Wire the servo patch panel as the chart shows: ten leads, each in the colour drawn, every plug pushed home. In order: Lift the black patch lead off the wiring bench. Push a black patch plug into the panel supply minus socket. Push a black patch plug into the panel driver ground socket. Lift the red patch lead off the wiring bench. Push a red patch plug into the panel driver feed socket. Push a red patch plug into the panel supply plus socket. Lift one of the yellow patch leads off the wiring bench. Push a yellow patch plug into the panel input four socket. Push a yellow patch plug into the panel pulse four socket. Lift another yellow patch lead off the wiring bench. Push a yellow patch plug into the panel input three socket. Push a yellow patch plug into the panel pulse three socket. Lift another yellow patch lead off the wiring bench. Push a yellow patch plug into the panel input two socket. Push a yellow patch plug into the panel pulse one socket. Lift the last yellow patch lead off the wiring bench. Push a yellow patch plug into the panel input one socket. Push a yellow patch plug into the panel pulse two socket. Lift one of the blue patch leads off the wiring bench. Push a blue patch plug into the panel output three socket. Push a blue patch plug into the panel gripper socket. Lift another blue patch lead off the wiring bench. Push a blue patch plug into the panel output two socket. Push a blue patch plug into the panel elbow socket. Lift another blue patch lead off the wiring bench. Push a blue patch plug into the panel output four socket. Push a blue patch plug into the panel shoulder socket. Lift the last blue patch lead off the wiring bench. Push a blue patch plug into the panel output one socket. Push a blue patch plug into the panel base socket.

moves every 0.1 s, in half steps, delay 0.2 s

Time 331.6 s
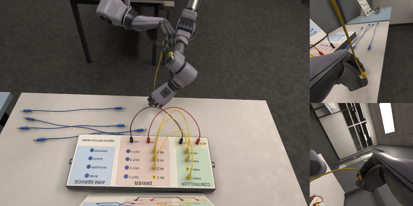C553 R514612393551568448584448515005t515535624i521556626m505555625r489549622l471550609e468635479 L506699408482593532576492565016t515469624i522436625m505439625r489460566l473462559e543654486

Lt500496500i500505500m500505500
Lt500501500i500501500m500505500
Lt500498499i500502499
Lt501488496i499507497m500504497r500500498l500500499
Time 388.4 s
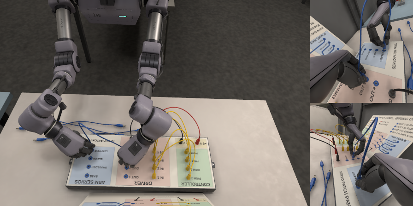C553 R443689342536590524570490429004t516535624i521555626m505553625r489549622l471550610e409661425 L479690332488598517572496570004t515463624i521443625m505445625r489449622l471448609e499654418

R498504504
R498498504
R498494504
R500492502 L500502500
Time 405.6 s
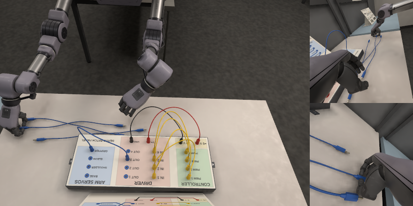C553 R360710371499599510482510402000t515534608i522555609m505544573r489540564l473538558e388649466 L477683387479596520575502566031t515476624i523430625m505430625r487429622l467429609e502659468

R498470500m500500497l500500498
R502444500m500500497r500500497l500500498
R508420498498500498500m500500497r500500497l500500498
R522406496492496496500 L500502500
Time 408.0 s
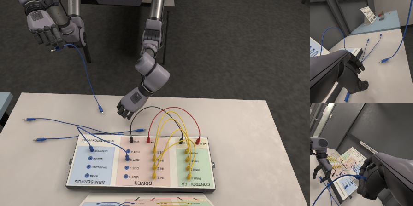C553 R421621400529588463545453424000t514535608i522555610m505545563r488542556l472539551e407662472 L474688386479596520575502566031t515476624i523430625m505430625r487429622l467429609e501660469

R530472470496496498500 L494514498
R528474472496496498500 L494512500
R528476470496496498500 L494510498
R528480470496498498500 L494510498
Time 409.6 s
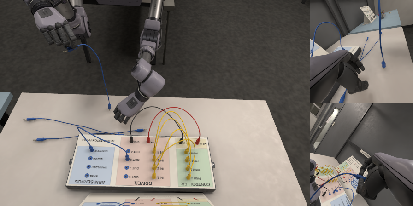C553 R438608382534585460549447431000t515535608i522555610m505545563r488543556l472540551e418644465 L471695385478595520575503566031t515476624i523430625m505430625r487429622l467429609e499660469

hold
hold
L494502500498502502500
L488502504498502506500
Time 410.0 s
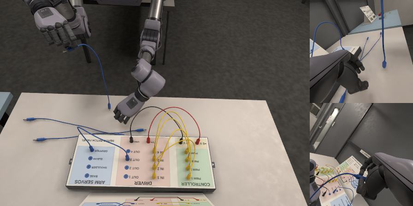C553 R438608382534585460549447431000t515535608i522555610m505545563r488543556l472540551e418644465 L471695385478595520575503566031t515476624i523430625m505430625r487429622l467429609e499660469

R500502500i499482486 L478504508496504512500
R500504500 L470508512494506516500
L466508518494506518500
L464510524494504518500
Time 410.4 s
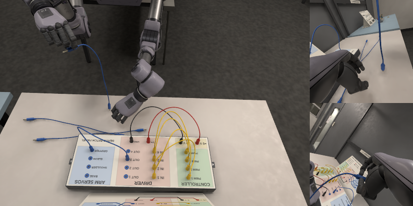C553 R438608382534585460549447431000t515535608i522555610m505545563r488543556l472540551e418644465 L467695386473594518576510564031t515476624i523430625m505430625r487429622l467429609e499662470

L468512528494504516500
L470512530494504512500
L474510530
L474506530
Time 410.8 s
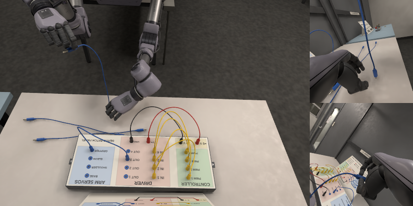C553 R438608382534585460549447431000t515535608i522555610m505545563r488543556l472540551e418644465 L459698392462591515577522560031t515476624i523430625m505430625r487429622l467429609e498669476

L482504522
L490502512
L496500506
hold
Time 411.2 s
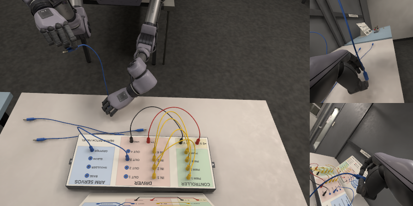C553 R438609382534585460549448431000t515535608i522555610m505545563r488543556l472540551e418644465 L455699397461591515577523560031t515476624i523430625m505430625r487429622l467429609e494675482

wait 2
Rt504516493i499483487 L498502500t500499500r500502500l500502500
Rt504515493 L496502502t501494499i500503499m500502499r501506500l501506500
Rt504514494i499484488 Lt500499500i500501500m500502500r500502500l500501500
Lt500497500i500504500m500505500r500503500l501503500
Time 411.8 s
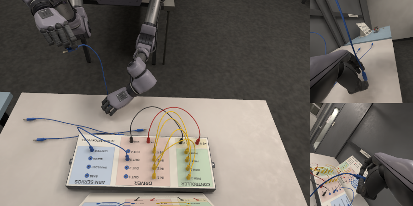C553 R438608382534585460549447431000t515535608i522555610m505545563r488543556l472540551e418644465 L454699398461591515577523560031t515476624i523430625m505430625r487429622l467429609e493675482

Lt500498501r500505500l501504500
Li500504500m500505500l501505500
Rt503514494i499485488 Lt500496500i500504500m500505500r501506500l501505500
Lt500495500i500504500m500505500r501506500l501506500
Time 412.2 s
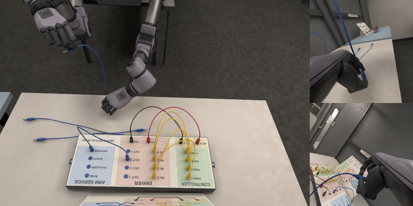C553 R438608382534585460549447431000t516535608i522555610m505545563r488543556l472540551e418644465 L454699398461591515577523560023t515473624i522434625m505435625r488435622l468434609e493675483

Rt503513494 Lt500495500i500504500m500505500r501506500l501505500
Lt500496500i500504500m500505500r501506500l501506500
Lt500495500i500504500m500505500r501506500l501506500
Lt500495500i500505500m500505500l501505500
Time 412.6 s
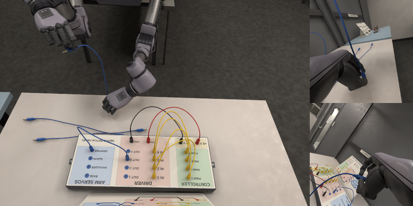C553 R438608382534585460549447431000t516535608i522555610m505545563r488543556l472540551e418644465 L454699398461591515577523560013t515468624i522438625m505441625r488443622l469441610e493675483

Lt500500499i500501500m500505500
Lt500494498i500503499m500501499
Lt501483494i499508497m500503498
Lt502479493i499510497
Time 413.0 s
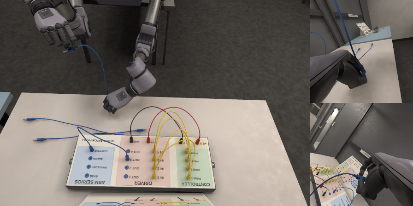C553 R438608382534585460549447431000t516535608i522555610m505545563r488543556l472540551e418644465 L454699398461591515577523560007t515466625i521441626m505446626r489448622l471447610e493675483

Lt503482494i499510496m500504498
Li499512496m500505498
Lm500506497r500501500l500501500
hold
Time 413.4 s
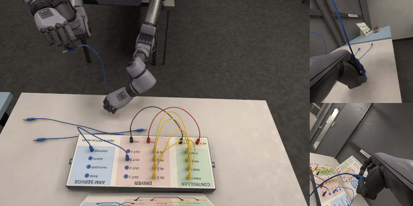C553 R438608382534585460549447431000t516535608i522555610m505545563r488543556l472540551e418644465 L454699398461591515577523560003t514461624i522440626m505446625r489449622l471448610e493675483

hold
R496508500502500498500 L508492498498500500500
R490518500508500496500 L520480496494500500500
R482534502514502492500 L540460492488500500500
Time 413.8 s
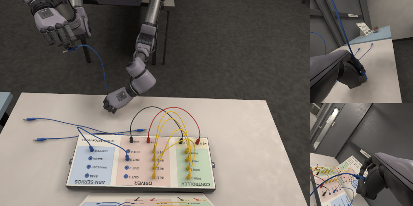C553 R438608382534585460549447431000t516535608i522555610m505545563r488543556l472540551e418644465 L454699398461591515577523560003t515462624i522441626m505446625r489449622l471448610e493675483

R474548504522504488500 L556442491484500500500
R470558506526504484500 L562428493480500498500
R466564508528504482500 L562420497478502498500t503483494i499513495
R466566510530504482500 L558418501478504498500t503481492i499515494
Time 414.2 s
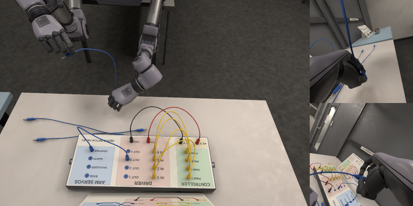C553 R435614383538586466546451426000t516535608i522555610m505545563r488543556l472540551e413648466 L460693396461592509576527558003t515462624i522441626m505446625r489449622l471448610e498676482

R470566512532504482500 L554416505478506496500t503478491i499516493m500506497
R476562514532504482500 L546420507480506496500t504477490i499516493
R478564516532506482500 L538422510480506498500
R486562518532506482500 L528428512480508498500
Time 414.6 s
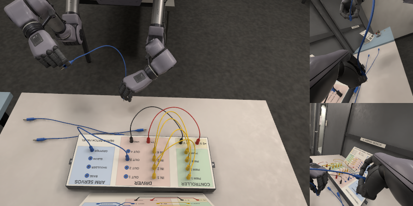C553 R428630386550585486536464414000t516535608i522555610m505545563r488543556l472540551e404656468 L475673396463592492578536550003t515461624i521441626m505446625r489450622l471448610e507676480

R492558518532504480500 L520434510482508498500
R500556518532504480500 L512436504484506498500t504481493i499515494
R508552520530502480500 L502444498486506500500t503486495i499513495m500505498
R516554518530502480500 L494442492484508500500
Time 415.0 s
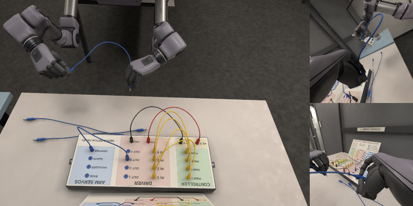C553 R426643391563578504529482406000t516535608i522555610m505545563r488543556l472540551e398663473 L482656398464591479581542540002t515461624i522441625m505446625r489450622l471448610e514673477

R524558514532504480500 L488440486484510500500m500504498
R528558510530504482500 L480438480482510502500
R528560506530502482500 L474434476480510502500
R530562502530504480500 L468434474478512500500t503483494i499513495m500504498
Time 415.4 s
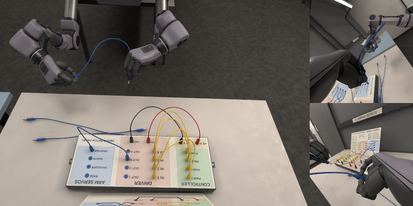C553 R429655395574564519525500403000t516535608i522555610m505545563r488543556l472540551e397670477 L481643396462588471584546530003t515462624i522441625m505447625r489450622l471448610e514667473

R534566502532504480500 L462430472476514500500t503484494
R540568502532504482500 L454426473476514502500t503483494
R546568501530506482500 L448426475476514502500t503481492i499515494m500505497
R548568503530506484500 L442428477476516502500t503483494i499513495m500504498
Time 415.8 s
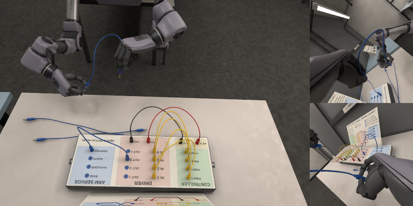C553 R437668396583546530524519405000t516535608i522555610m505545563r488543556l472540551e399674481 L473628390458582461585550514003t515462624i522441625m505447625r489450622l471448610e510657466

R552568505530506484500 L432428479478516502500t503485494
R552560505526504486500 L432438483480514502500t503483494
R548552507522504488500 L436446487482512502500t503481493i499515495m500505498
R536536508516504492500 L450462493488510502500t503478491i499516494m500506497
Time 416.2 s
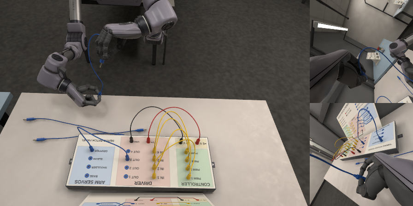C553 R448682397590526535524538411000t516535608i522555609m505545563r488543556l472540551e404676483 L460612384452574453585552495003t515462624i522441625m505447625r489450622l471448610e502643461

R522520506508502496500t502510496i499488491 L470478496494506502500i499517494
R510510502t501503499i500496498 L486490498t504478491i499517493
Rt500499500i500501500 L496498500498500500500t503485495i499513495m500504498
hold
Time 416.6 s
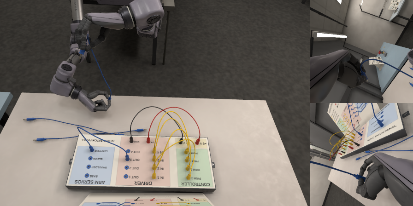C553 R456690399592516536525546415000t516535608i522555609m505545563r488543556l472540551e409677485 L449603382447569450584552484002t515461624i522441626m505447625r489450622l471448610e497634460

Rt500499500i500501500
Rt500499500i500501500 Lt503484494
Rt500497500i500503500
Rt500494500i501508500m500499503r500499503l500499502
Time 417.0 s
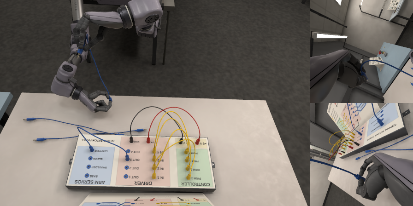C553 R457691399592515536525547415002t515533608i522556610m505545563r488543556l472540551e409677485 L448603382447568449583552483003t515462624i521441626m505447625r489450622l471448610e496634460

Rt500496500m500499507r500499505l500499504
Rt500499500i500504500m500498507r500499505l500499504
Rm500500506r500499505l500499505
R494500498m500500505r500499505l500499504
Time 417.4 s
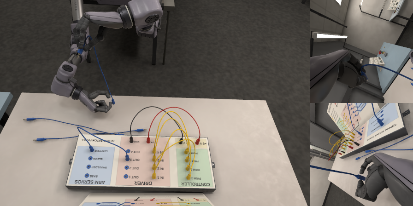C553 R457691399592516536525547415010t515528608i522563610m505544566r488542559l472539553e409677485 L448603382447568449583552483003t515462624i521441626m505447625r489450622l471448610e496634460

R488498494r500499504l500499503
R476496490l500499502
R468494486 L500502500
R462494484 L500504500
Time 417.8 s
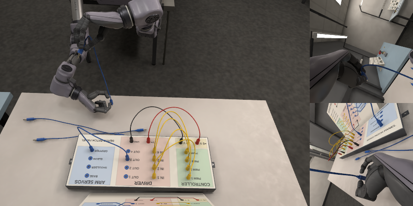C553 R455691398592516536525547415009t515529608i522564610m505543573r489541565l473538558e408677484 L448603382447568449583552483003t515462624i521441626m505447625r489450622l471448610e496634460

R460492484 L500508500
R464494486 L500514500
R470494488 L500520500
R478496490 L498522500
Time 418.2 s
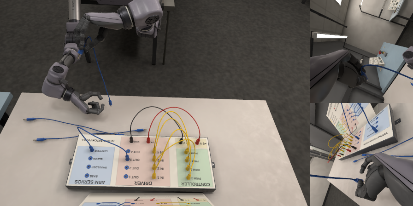C553 R447689395592516536525547415009t515529608i522564610m505543574r489540566l473537559e402674481 L448604382447568449583552483003t515462624i521441626m505447625r489450622l471448610e496635460

R482498492 L500526500
R488498494 L500526500
R492500496 L500522500
R494500498 L500516500
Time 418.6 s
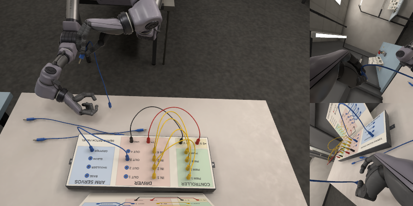C553 R442688393592515536525547415009t515529608i522564610m505543574r489540566l473537559e398672479 L448609382447568449583552483003t515462624i521441626m505447625r489450622l471448610e496639461

L500510500
L500504500
hold
hold
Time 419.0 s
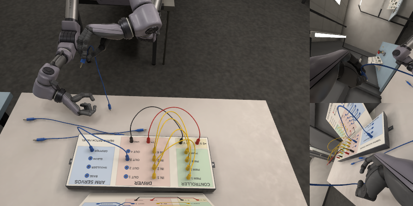C553 R440688392592516536525547415009t515529608i522564610m505543574r489540566l473537559e397671478 L448612382447568449583552483003t515462624i521441626m505447625r489450622l471448610e496642462

hold
Rt500497504i500504506m500500505r500499501
Rt499486512i501517514m500503520r500498514l500498505
Rt499472516i503532515m500524542r500512541l500501527
Rt500467510i503532508m500555544r497542553l496525546
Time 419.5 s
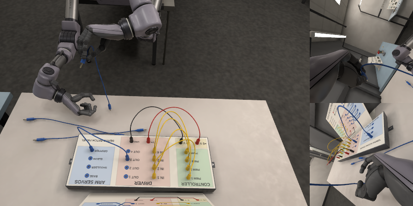C553 R440688392592516536525547415012t515527611i523567614m505543577r489540567l473537560e397671478 L448612382447568449583552483003t515462624i521441626m505447625r489450622l471448610e496642462

Rt501474503i502523500m500552529r495567538l489556540
Rm500535508l488558517
Rt500493499m500517500r498523500
Rm500509499r499508498l497512495
